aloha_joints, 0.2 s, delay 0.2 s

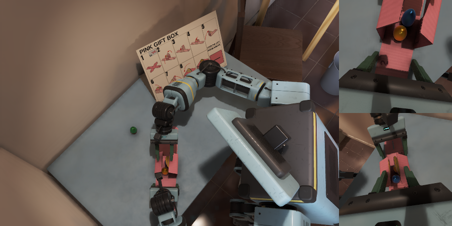R joints 117 24 -70 91 -73 70 -35, 531 37 103, -12 69 -72, 99 17 -1, 46. L joints 93 43 -49 113 -96 87 -21, 511 140 15, 8 -47 -88, -99 -16 0, 89. Torso joints 253. Base. Camera 401 377 1321, 11 -41 -91, -98 -19 -4
[1.625, 0.750, -0.856, 1.964, -1.677, 1.520, -0.375, 0.81, 2.048, 0.417, -1.222, 1.595, -1.273, 1.220, -0.617, 0.41, 0.253, 0.000, 0.000, 0.000]

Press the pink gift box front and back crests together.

[1.622, 0.751, -0.859, 1.967, -1.687, 1.517, -0.377, 0.78, 2.039, 0.436, -1.253, 1.632, -1.289, 1.177, -0.616, 0.07, 0.252, 0.000, 0.000, 0.000]
